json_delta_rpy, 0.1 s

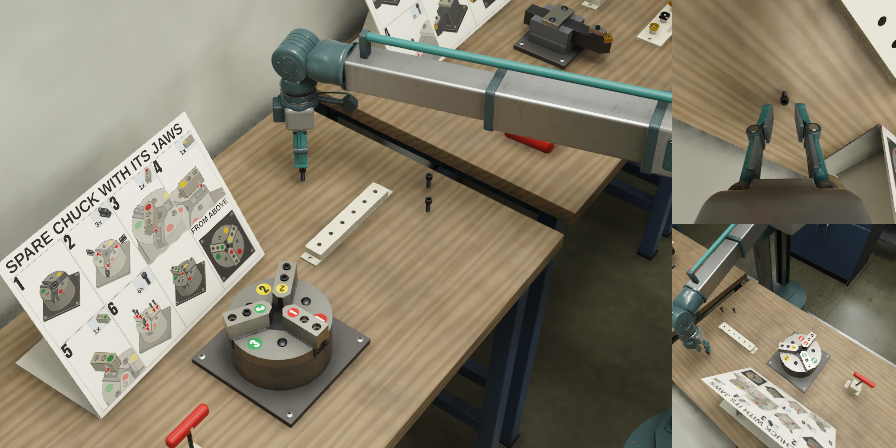R 262 -897 69, 0 0 -100, 75 66 0, 28. Base. Camera 1376 56 1390, -55 -43 -72, -61 79 -1

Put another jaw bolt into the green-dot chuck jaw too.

{"arm": {"position": {"x": -0.3, "y": 0.4, "z": -6.7}, "rotation": {"roll": 0.0, "pitch": 0.0, "yaw": -2.6}}}
